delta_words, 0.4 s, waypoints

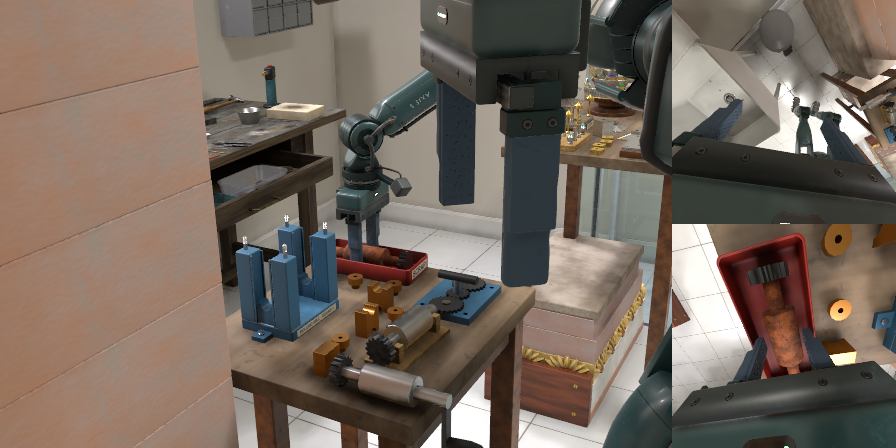R 27 527 1284, -1 100 0, -49 0 -87, 50. L 74 147 399, 0 100 0, -12 0 99, 110. Base. Camera 561, -2 35 94, 100 4 0

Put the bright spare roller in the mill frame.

R right 6 up 54 near 30 ccw 7 L right 0
